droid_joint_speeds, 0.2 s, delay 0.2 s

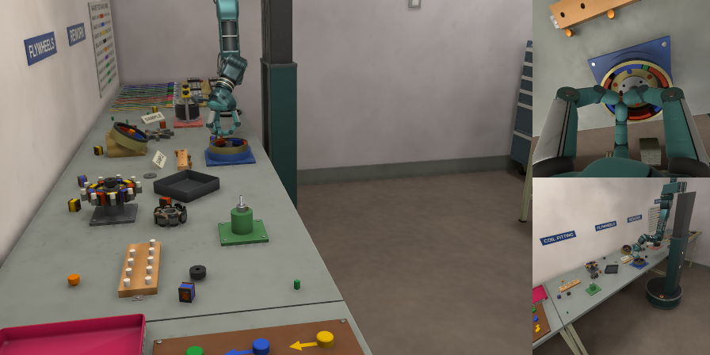R joints -87 11 99 -31 -77 -137, 162 417 866, 6 5 -100, -73 -68 -8, 6, tips 0 -12 136, 10 6 136, -10 6 136. Torso joints 727. Base. Camera 301 2089 1321, -16 -93 -34, -98 18 -2

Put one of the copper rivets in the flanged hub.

[-0.01, 0.00, 0.01, 0.00, -0.01, 0.00, 1.00, 0.000, 0.000, 0.000, 0.000, 0.000, 0.000, 0.000, 0.000, 0.000, 0.000, 0.000, 0.000, 0.00]
